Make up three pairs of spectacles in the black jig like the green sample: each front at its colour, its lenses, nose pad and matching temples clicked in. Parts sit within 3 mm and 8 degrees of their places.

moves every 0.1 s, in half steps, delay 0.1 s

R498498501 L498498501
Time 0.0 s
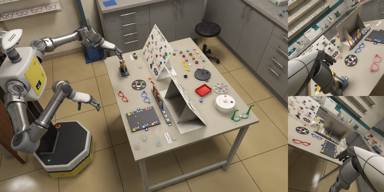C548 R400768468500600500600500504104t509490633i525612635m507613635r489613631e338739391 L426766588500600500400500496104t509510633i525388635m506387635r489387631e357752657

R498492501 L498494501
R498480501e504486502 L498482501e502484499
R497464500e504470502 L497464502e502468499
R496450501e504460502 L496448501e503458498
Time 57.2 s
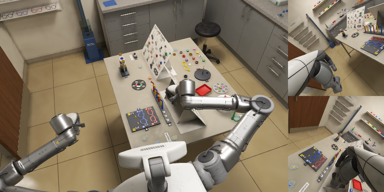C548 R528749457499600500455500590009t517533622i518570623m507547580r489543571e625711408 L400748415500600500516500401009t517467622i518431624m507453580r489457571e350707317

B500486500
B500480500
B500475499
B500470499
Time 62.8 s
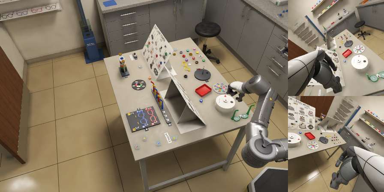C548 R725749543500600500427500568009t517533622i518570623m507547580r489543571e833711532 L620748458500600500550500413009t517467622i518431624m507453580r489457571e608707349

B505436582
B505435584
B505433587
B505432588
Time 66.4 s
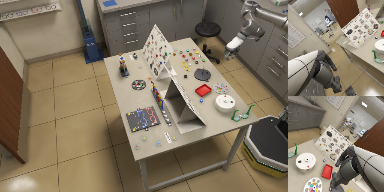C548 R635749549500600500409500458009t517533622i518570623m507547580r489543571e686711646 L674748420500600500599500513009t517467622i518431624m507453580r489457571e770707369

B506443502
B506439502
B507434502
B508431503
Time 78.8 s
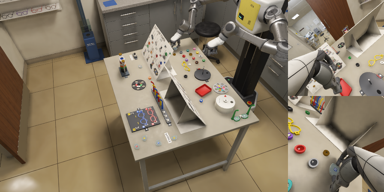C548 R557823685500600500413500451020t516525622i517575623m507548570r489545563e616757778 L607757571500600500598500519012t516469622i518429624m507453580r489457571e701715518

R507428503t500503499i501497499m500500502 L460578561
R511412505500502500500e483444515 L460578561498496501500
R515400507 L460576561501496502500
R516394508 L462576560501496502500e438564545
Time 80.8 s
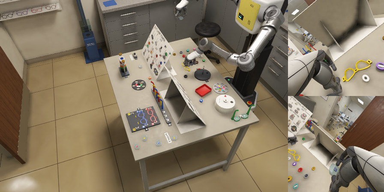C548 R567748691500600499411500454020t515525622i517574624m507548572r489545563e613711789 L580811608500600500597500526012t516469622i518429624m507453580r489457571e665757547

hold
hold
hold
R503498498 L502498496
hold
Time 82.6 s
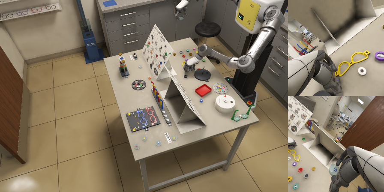C548 R567748691500600499411500454020t515525622i517574624m507548573r489545565e613711789 L581825607500600500597500526012t516469622i518429624m507453580r489457571e668764550

Le500502503
hold
Rt499504499 Li499499501
Rt499504499
Rt499504499
Rt499503499 Lt500498500i500500501
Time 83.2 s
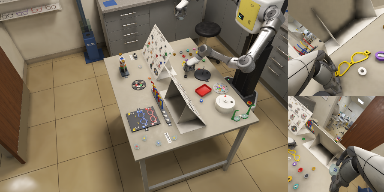C548 R567749691500600499411500454020t515525622i517574624m507548573r489545565e613711789 L580825607500600500597500526011t516469622i518430623m507453580r489457571e668764550

Rt499503499 Lt501495500i501504501
Rt499503500
Rt499504500 Lt501495500i500504500
Rt499504500 Lt501495500i500504500
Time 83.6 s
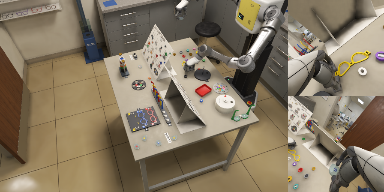C548 R567749691500600499411500454020t515525622i517574624m507548573r489545565e613711789 L580825607500600500597500526005t517465622i519433623m507453580r489457571e668764550

Rt499504499 Lt501495500i500504500
Rt499504499 Lt500498500
Rt499504499 Lt500492497i501507497m500500499r500500499
Rt499503499i501496499 Lt502483493i503516492m500500497r500500497
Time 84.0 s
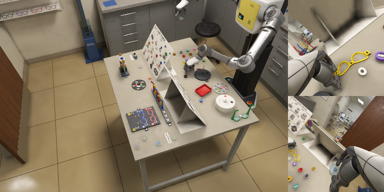C548 R567748691500600499411500454020t515525623i517574624m507548573r489545565e613711789 L580825607500600500597500526002t518462623i519435623m507453580r489457571e668764550

Rt499503499 Lt503476488i505522487m500500496
Rt499503499 Lt502477489r500500497
Rt499504499 Lt502476489m500500497r500500497
Rt499504499 Lt502476489m500500497r500500497
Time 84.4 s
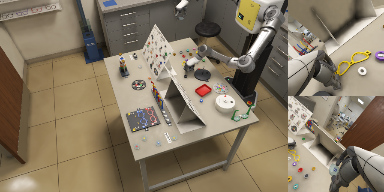C548 R567748691500600499411500454020t515525622i518574624m507548573r489545565e613711789 L580826607500600500597500526000t518461622i519436622m507453576r489457568e668764550

Rt499504499 Lt502477489m500500497r500500497
Rt499504499 Lt502477489m500500497r500499497
Rt499504500 Lt502477489m500500497r500499497
Rt499504500 L504494499t502477489m500500497r500499497
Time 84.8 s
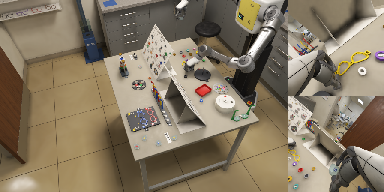C548 R567748691500600499411500454020t515525622i518574624m507548573r489545565e613711789 L580826607500600500597500526000t518460622i519436622m507453573r489456564e668764550

Rt499504499 L504488499t502477489m500500497r500499498
Rt499504499 L502480499t502477489m500499498
Rt499504499 L502472499t502477489m500499498r500498499
Rt499504499 L503456498t502477489m500498499
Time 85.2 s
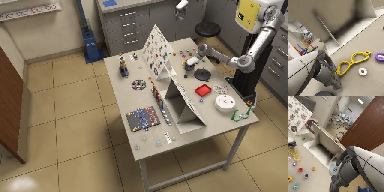C548 R567749691500600499411500454020t515525623i518574624m507548573r489545565e613711789 L581824607500600500597500526000t518460622i519436622m507453569r489455561e668764550

Rt499504499 L506442495500502500500t502477489
Rt499504499 L514430482500514500500t502477489e505452462
Rt499504499 L525422467500524500500t502477489e521434443
Rt499504499 L532418452500532500500t502477489e537424431
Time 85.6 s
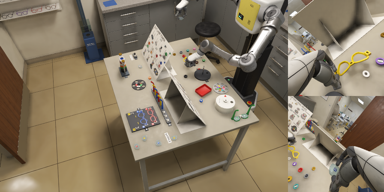C548 R567749691500600499411500454020t515525623i518574624m507548573r489545565e613711789 L582813606500600500597500522001t518460622i519436622m507451568r489453560e668758545

Rt499504499 L537418449500538500500t502477489e548420430
Rt499504499 L540420446502540499500t502477489e554414434
Rt499504499 L539418445502542499500t502477489e557406439
Rt499504499 L537420446502540499500t502477489e557400446
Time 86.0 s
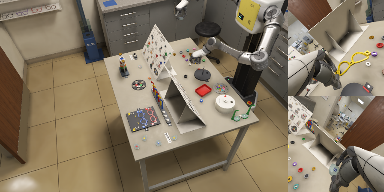C548 R567748691500600499411500454020t515525622i518574624m507548573r489545565e613711789 L590795594499600500600501493001t518460622i519436622m507451568r489453560e677741531

Rt499504499 L537418446502540499500t502477489e557398456
Rt499504500 L540418446502540499500t502477489
Rt499504500 L540418446502540499500t502477489
Rt499504499 L540420446502540499500t502477489
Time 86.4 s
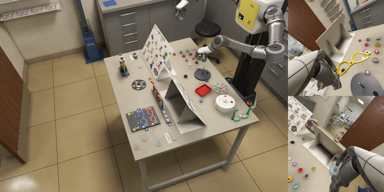C548 R567748691500600499411500454020t515525622i518574624m507548573r489545565e613711789 L596780585499600500595501468001t518460622i519436622m507451568r489453560e690721521

Rt499504499 L537418446502540499500t502477489
Rt499504499 L537418446502540499500t502477489
Rt499504499 L536418447502540499500t502477489
L535422450500538497500t502477489
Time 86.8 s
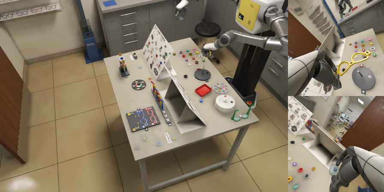C548 R567748691500600499411500454020t515525623i518574624m507548573r489545565e613711789 L604764574499600500582500443001t518460622i519436622m507451568r489453560e702704518

L534428455500534497500t502477489
L525446467502526499500t502477489
L516464478502518499500t502477489
L509482491t502477489
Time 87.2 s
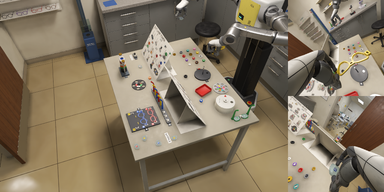C548 R567748691500600499411500454020t515525623i518574624m507548573r489545565e613711789 L611750564499600500565501424001t518460622i519436622m507451568r489453560e709697518

Lt502477489
Lt502477489
Lt502477489
Lt502477489
Lt502477489
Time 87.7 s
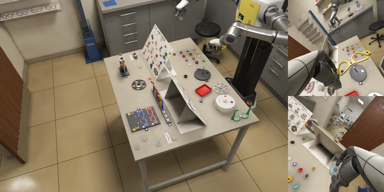C548 R567748691500600499411500454020t515525623i518574624m507548573r489545565e613711789 L611748563500600501563501423001t518460622i519436622m507451568r489453560e709696518

Lt502477489 B500501500
Lt502477489 B500506500
Lt502477489 B499512500
Lt502477489 B499519499
Lt502477489 B499526499
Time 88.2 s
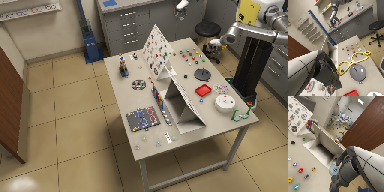C548 R568749689500600499411500454020t515525623i518574624m507548573r489545565e614711787 L612748562500600500563500423001t518460622i519436622m507451568r489453560e710696516

Lt502477489 B499532499
Lt502477489 B498538499
Lt502477489 B498544499
Lt502477489 B498550499
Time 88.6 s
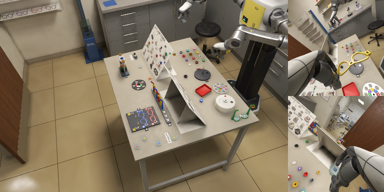C548 R573748677500600499411500454020t515525623i518574624m507548573r489545565e619711775 L616748550500600501563500422001t518460622i519436622m507451568r489453560e715696504

Lt502477489 B497554499
Lt502477489 B497559499
Lt502477489 B497563499
Lt502477489 B497566498
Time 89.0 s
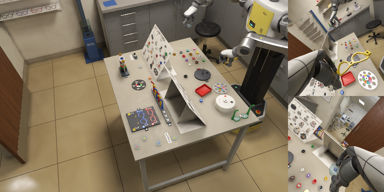C548 R581749657500600499411500455020t515525623i518574624m507548573r489545565e628711755 L624748530500600500563500422001t518460622i519436622m507451568r489453560e722696484

Lt502477489 B497569498
Lt502477489 B497572498
Lt502477489 B496574499
Lt502477489 B496575498
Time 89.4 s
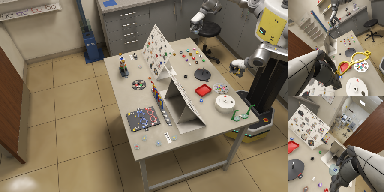C548 R592749631500600499411500455020t515525623i518574624m507548573r489545565e639711729 L634748503500600501562500422001t518460622i519436622m507451568r489453560e732696457

Lt502477489 B496576498
Lt502477489 B497576498
Lt502477489 B496576499
Lt502477489 B497574499
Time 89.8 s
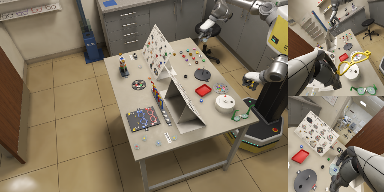C548 R604748602500600499410500456020t515525623i518574624m507548573r489545565e651711700 L646748474500600501562500422001t518460622i519436622m507451568r489453560e743696427

Lt502477489 B497573498
Lt502477489 B497571498
Lt502477489 B496568498
Lt502477489 B497564499
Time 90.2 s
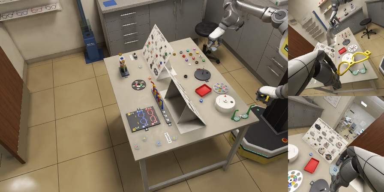C548 R615748574500600499410500456020t515525623i518574624m507548573r489545565e663711672 L656748446500600501562501421001t518460622i519436622m507451568r489453560e753696399

Lt502477489 B497560499
Lt502477489 B497556499
Lt502477489 B498551499
Lt502477489 B498546499
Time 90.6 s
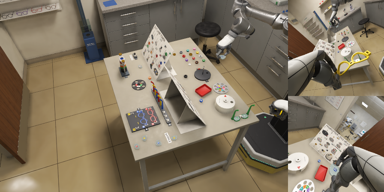C548 R624748551500600500410500456020t515525623i518574624m507548573r489545565e672711648 L665748422500600501561501421001t518460622i519436622m507451568r489453560e762696375

Lt502477489 B498540499
Lt502477489 B498534499
Lt502477489 B499527499
Lt502477489 B499521499
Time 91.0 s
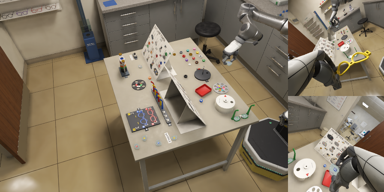C548 R630748535500600500410500457020t515525623i518574624m507548573r489545565e679711632 L671748406500600501561501421001t518460622i519436622m507451568r489453560e767696359

Lt502477489 B499515500
Lt502477489 B500508500
Lt502477489 B500503498
Lt502477489 B500505494
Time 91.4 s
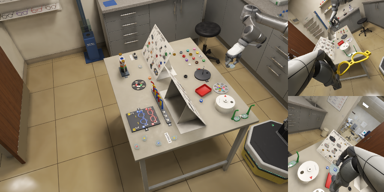C548 R632748529500600500410500457020t515525623i518574624m507548573r489545565e681711626 L673748400500600501561501421001t518460622i519436622m507451568r489453560e769696353

Lt502477489 B500510487
Lt502477489 B500515480
Lt502477489 B500520473
Lt502477489 B501526466
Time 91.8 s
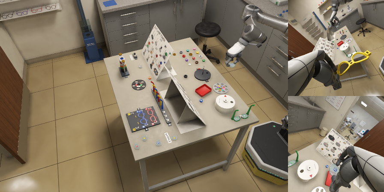C548 R634749532500600499408500460020t515525623i518574624m507548573r489545565e686711626 L670748402500600500558500419001t518460622i519436622m507451568r489453560e765696350

Lt502477489 B502532459
Lt502477489 B502536453
Lt501477489 B502540447
Lt501477489 B502545441
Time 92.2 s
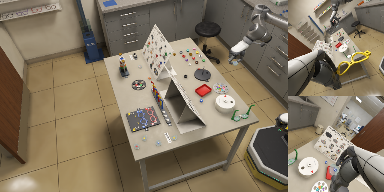C548 R640748536500600499405500469020t515525623i518574624m507548573r489545565e703711625 L663748403500600501550500414001t518460622i519436622m507451568r489453560e750696341

Lt501477489 B503549435
Lt501477489 B503553431
Lt501477489 B503556427
Lt501477489 B504559423
